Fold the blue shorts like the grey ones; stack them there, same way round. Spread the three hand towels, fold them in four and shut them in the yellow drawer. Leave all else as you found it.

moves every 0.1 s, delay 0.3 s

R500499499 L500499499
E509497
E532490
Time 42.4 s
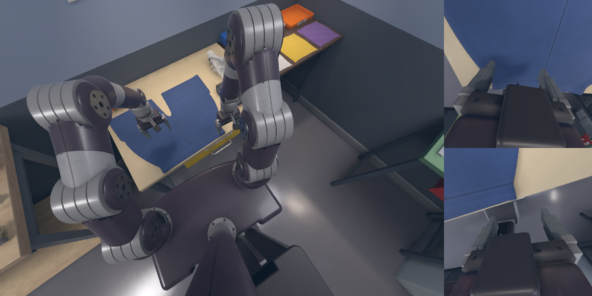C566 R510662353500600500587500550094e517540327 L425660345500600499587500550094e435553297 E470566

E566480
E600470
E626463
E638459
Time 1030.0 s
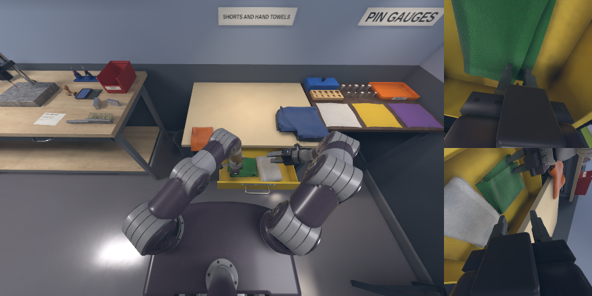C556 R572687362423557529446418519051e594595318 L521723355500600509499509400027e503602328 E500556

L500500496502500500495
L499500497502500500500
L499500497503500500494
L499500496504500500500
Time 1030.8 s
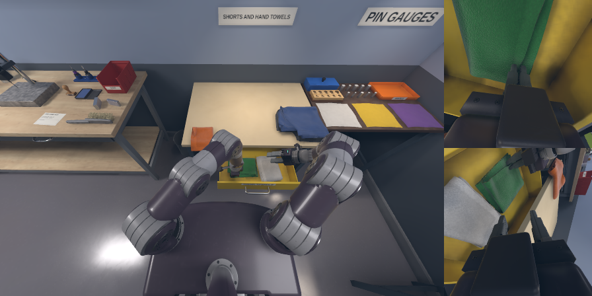C556 R572687362423557529446418519051e594595318 L521724354501599516499516401007e505602326 E500556

L499500499500500500505
hold
L499500499500500500496
hold
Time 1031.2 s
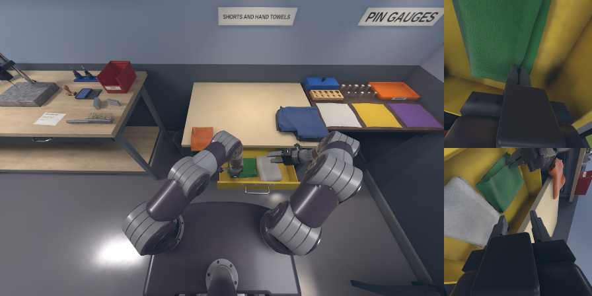C556 R572687362423557529446418519051e594595318 L522724353500599517499517401009e505602324 E500556

hold
hold
L498500498500500500495
hold
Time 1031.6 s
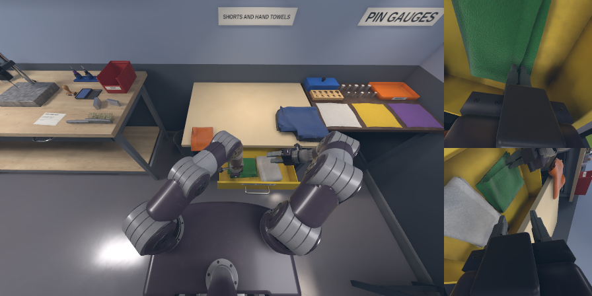C556 R572687362423557529446418519051e594595318 L522724353500599517499517401007e505602325 E500556

L499500498
L499500499
hold
L499497499
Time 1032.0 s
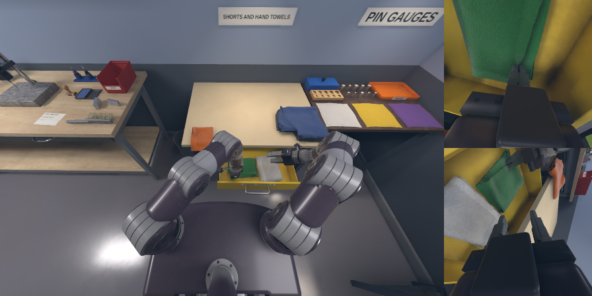C556 R572687362423557529446418519051e594595318 L522723353500599517499517401003e505601325 E500556

L499494499
L499490499
L499488499
L499491498
hold
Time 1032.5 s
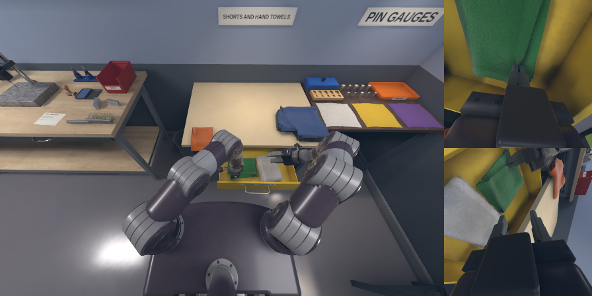C556 R572687362423557529446418519051e594595318 L521722353500599517499517401003e505600324 E500556

L499499499
hold
hold
hold
hold
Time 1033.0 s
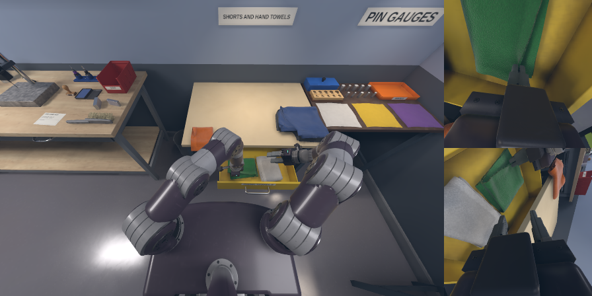C556 R572687362423557529446418519051e594595318 L521719353500599517499517401003e505597324 E500556

L500498497499499499500
L501497495498498499500
L501497494497497500500
L502498492495497500500
L502499490494497500500
L502500490494497500500
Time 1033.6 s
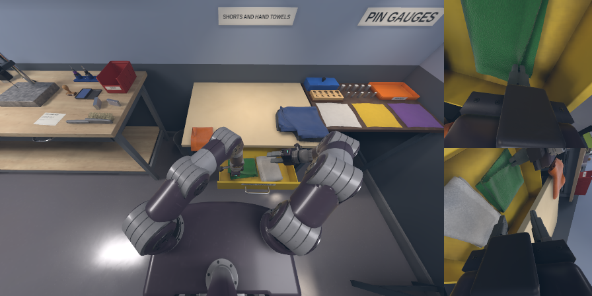C556 R572687362423557529446418519051e594595318 L522719352501599515501515401003e505597324 E500556

L502501490495497500500
L503501491495497499500
L503502492495497499500
L502502494496497499500
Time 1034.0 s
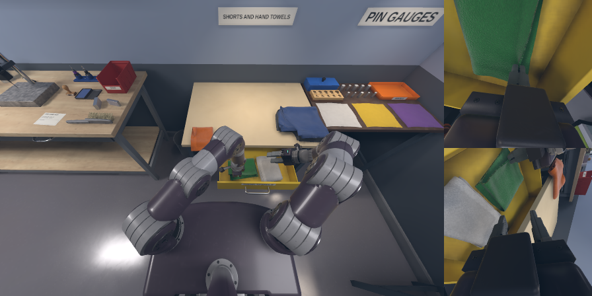C556 R572687362423557529446418519051e594595318 L523719349500600508505508400003e506596325 E500556

L501501496
L500499498499500500500
hold
hold
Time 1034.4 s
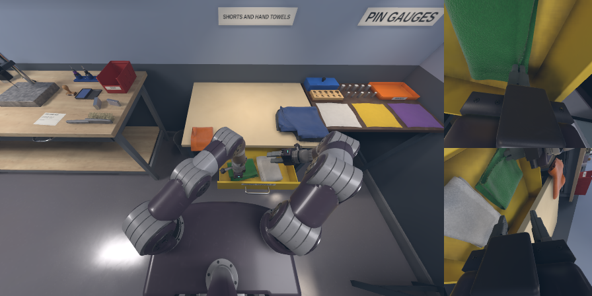C556 R572687362423557529446418519051e594595318 L524720346500600501509501400003e506598325 E500556

L499500499500500500512
L499500499500500500527
hold
L499497499500499500505
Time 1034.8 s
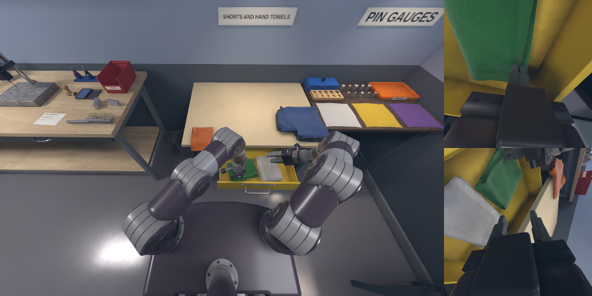C556 R572687362423557529446418519051e594595318 L525720346500600500509500400003e506598325 E500556

L499491500
L498485501500500500505
L497480503
L495479504
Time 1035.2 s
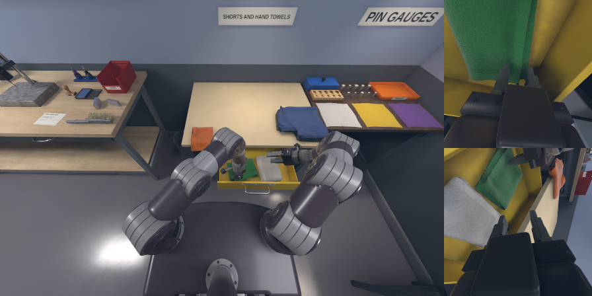C556 R572687362423557529446418519051e594595318 L525720346500600500510500400035e506598325 E500556

L496485503
hold
hold
hold
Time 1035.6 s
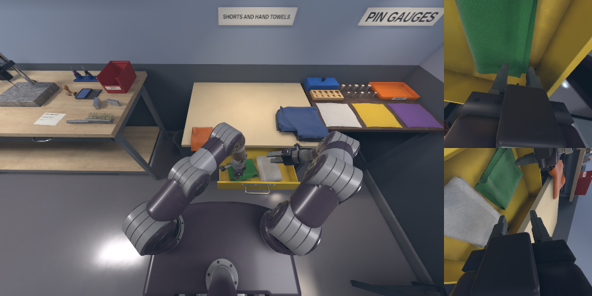C556 R572687362423557529446418519051e594595318 L524712347500600500510500400040e505591325 E500556

hold
R498498499500501500500 L498487499
L497474499501499500500
R496497499500502500500 L494464499500498500500
R495497499500503500500 L490460499500497500500
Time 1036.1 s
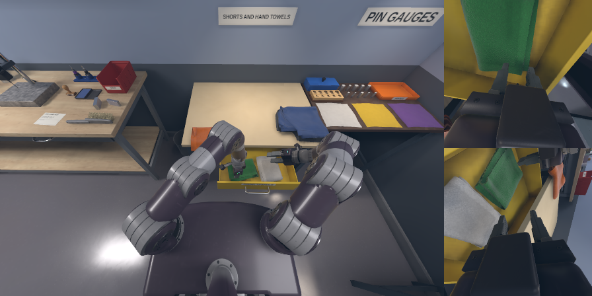C556 R572687362423557529446418519051e594595318 L523711347500600500510500400040e504590325 E500556

R494496499500504500500 L485464499500496500500
R493496499500505501500 L479470498500496500500
R491497500501506501500 L471474497499495500500
R490496500501506501503 L464477496499495500500
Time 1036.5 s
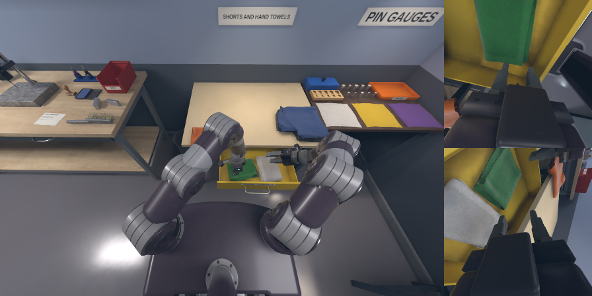C556 R571687362424557531447418521051e593594318 L521698347500600501512501401040e501578323 E500556

R488496500501506501500 L456480494500495501500
R487496500501507502500 L451482493500494501500
R486497500501507502500 L449484493500494501500
R484497499501506501500 L449486492500495501500
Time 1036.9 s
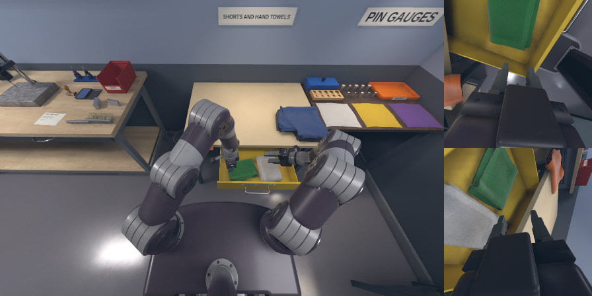C556 R567686362426556537450417525054e591591317 L510687347501600500519500402040e493566322 E500556

R483497500501507501500 L449489492500495501500
R481497501502509502504 L450491492499494500500
R477498501502510503500 L451493493499494500500
R474499500502511503503 L452494493500494501500
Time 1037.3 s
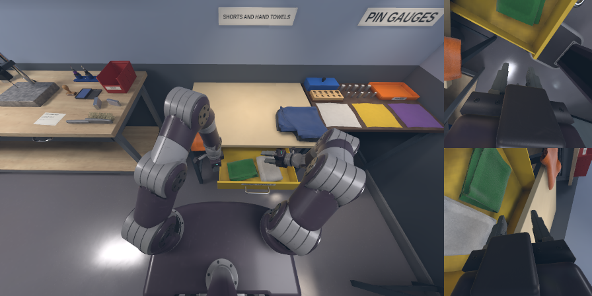C556 R562685363429554545454416529054e588589316 L490680344500600501527501404040e480557321 E500556

R471499501503512502500 L451495491500494501500
R468499501503512502500 L450495490500494501500
R465498500503512503500 L450496491500494501500
R463498501503512503504 L452497492500493501500
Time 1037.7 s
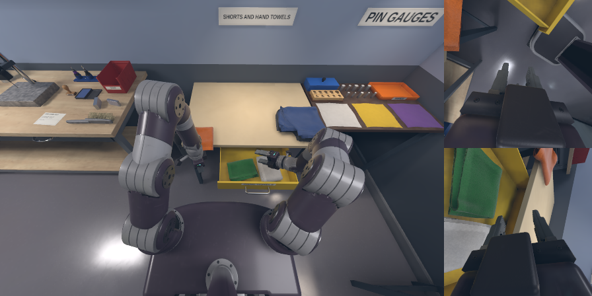C556 R553685363434551556461414533061e582588316 L471677341501600501535500406040e466552321 E500556

R462499501503512503500 L453497492500493501500
R462500501503512503500 L455498492500494501500
R462500501503512503500 L458499492500495501500
R460500500504513502505 L459499492500495501500
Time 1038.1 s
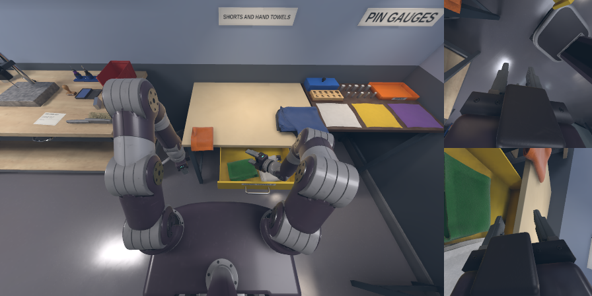C556 R539684364444546569470411535065e570589317 L451675338501600501543500410040e452550320 E500556

R459500500504513502500 L459499493500496501500
R458501499504513502503 L459500493500497501500
R457503499504514502500 L461500494500497501500
R455504500505514502503 L464500494499497501500
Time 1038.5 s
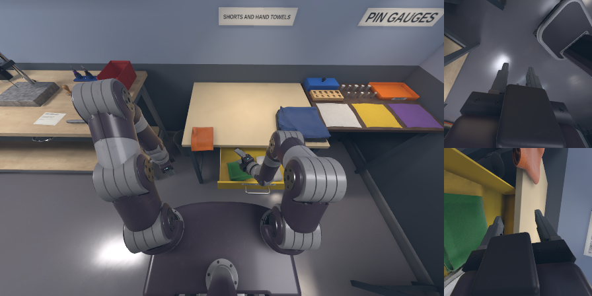C556 R524685365456542579479409536070e549592318 L434675335500600501550501413040e439550317 E500556

R455504501505514502500 L470499495499497500500
R457505501504514502500 L478499496500497500500
R457506502503513502500 L488499497
R459507503502512502500 L496499498500499501500
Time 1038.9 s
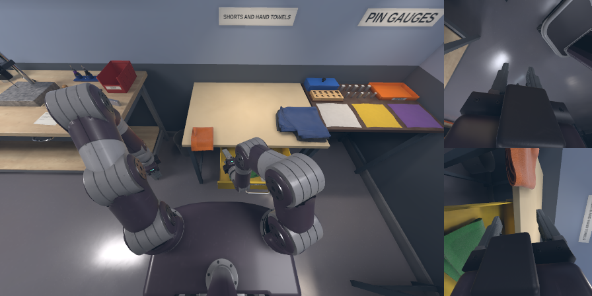C556 R506686366471536589488407534076e523597313 L418675333500600501554500416040e429551314 E500556

R460509504502511501500
R461510504502511500500
R467510502501509500500
R475507501501506501500
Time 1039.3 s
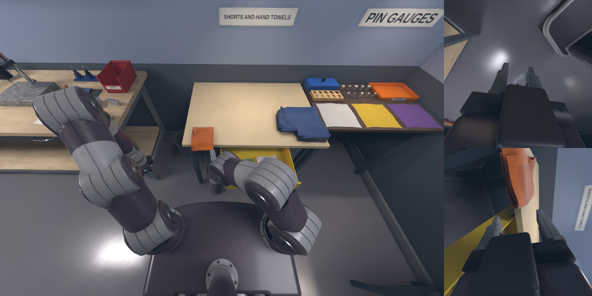C556 R488689367488530594496405530076e505604304 L412675332501600501556500417040e425551312 E500556

R487503501
R497500500500501500500
hold
hold
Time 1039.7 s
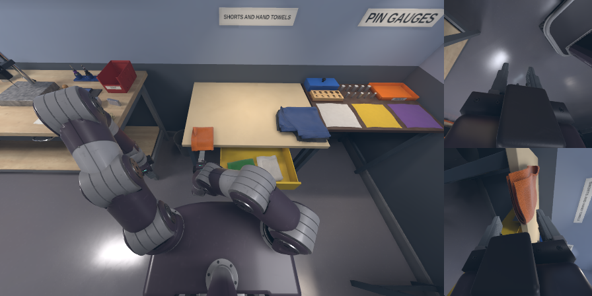C556 R474694369500528596500404528076e495613299 L412675332500600500556500417040e426551312 E500556

hold
hold
L502499499
hold
hold
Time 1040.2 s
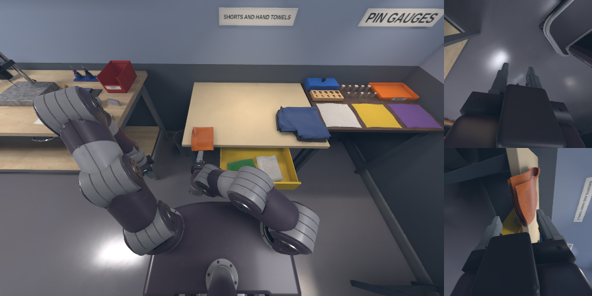C556 R473694369501528596500404528076e494614299 L412675332500600500556500417040e425551312 E500556

hold
R502503511
R503507523
R503506529 L502499500
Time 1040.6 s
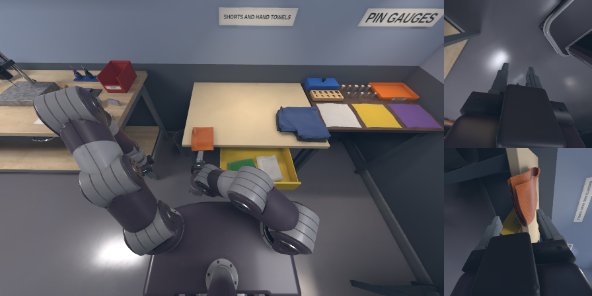C556 R473694369501528596500404528076e494614299 L413675332500600500556500417040e425551312 E500556

R502501530
R501499530
R501499528
R501498523
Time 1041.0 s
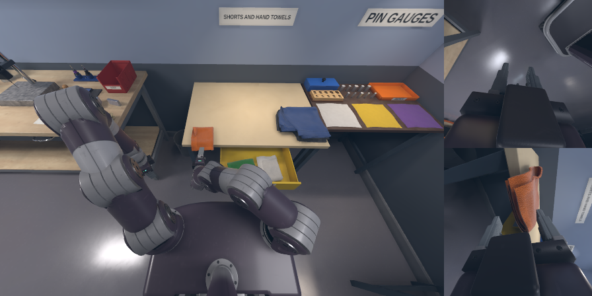C556 R474696379501528596500404528076e496617304 L413675332500600500556500417040e426551312 E500556

R501498518500499501485
R501497509
R501495501500500500470
R501494497
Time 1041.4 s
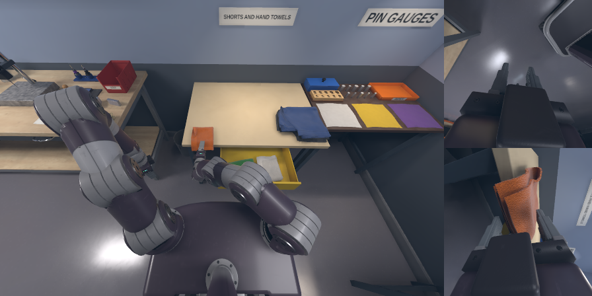C556 R474696390501528596500404528076e498620310 L413675332500600500556500417040e426551312 E500556

R501495496500500500465
R501495496
R501495497500500500490
R500494497500500500490
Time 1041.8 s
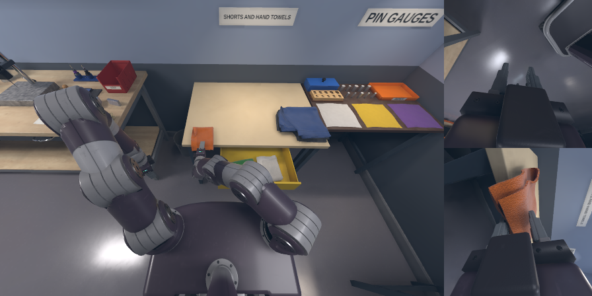C556 R474695391501528596500404528033e499619311 L413675332500600500556500417040e426551312 E500556

R501495497500500500490
R501496497500500500490
R501499498500500500491
R501500498500500500491
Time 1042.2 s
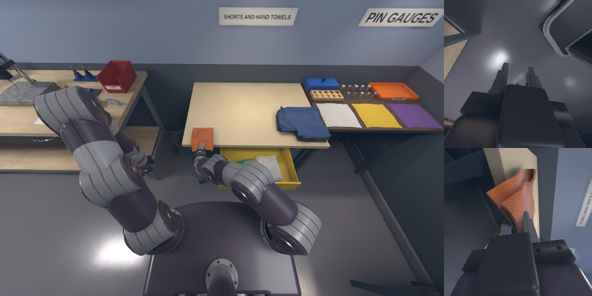C556 R474693390501528596500404528018e499617310 L413675332500600500556500417040e426551312 E500556

R501499499500500501492
R501499499500500501492
R501499499500500500493
R501499499500500500493
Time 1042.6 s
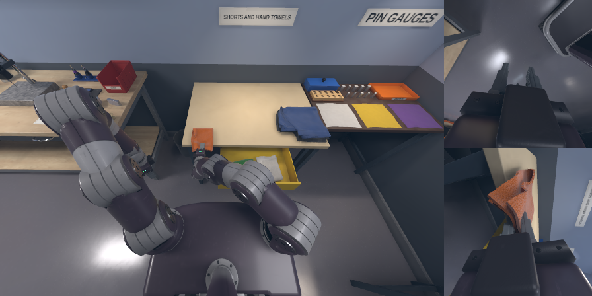C556 R474693389501528596500404528015e499616310 L413675332500600500556500417040e426551312 E500556

R501499499500500500493
R501499499500500501511
R501497500500501501500
R501495500500501501521
R500492500
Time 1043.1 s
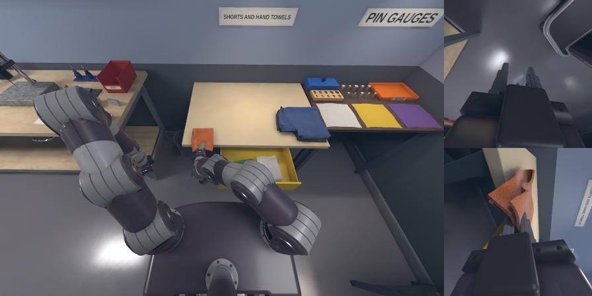C556 R474692389501527596500404527014e499616310 L413675332500600500556500417040e426551312 E500556

R501491499500500500510
R501491498
R501493495
R500495493
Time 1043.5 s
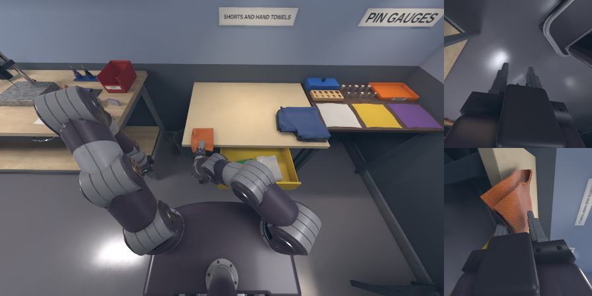C556 R474690390501528596501404528050e499615310 L413675332500600500556500417040e426551312 E500556

R501498491
R501499491
R501499493
R501499496
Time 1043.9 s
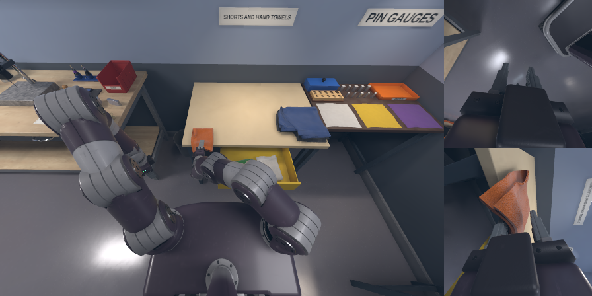C556 R474688388501528596501404528050e498612309 L413675332500600500556500417040e426551312 E500556

R501499498
hold
hold
R501499501503500500500
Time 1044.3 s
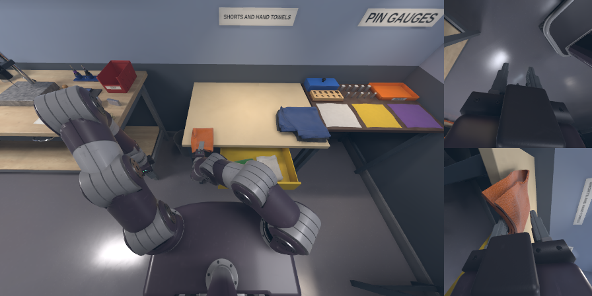C556 R474688385501528596501404528050e498611308 L413675332500600500556500417040e426551312 E500556

R501499503506500500495
R500500505507500500500
R500501506507500500489
R501503503
R501504500502499500488
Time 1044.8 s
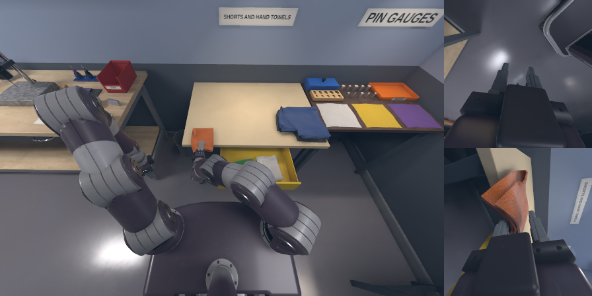C556 R474688386501523597501403523045e498614308 L413675332500600500556500417040e426551312 E500556

R501505498
R501505498500500500490
R501505498500500500490
R501505498500500500493
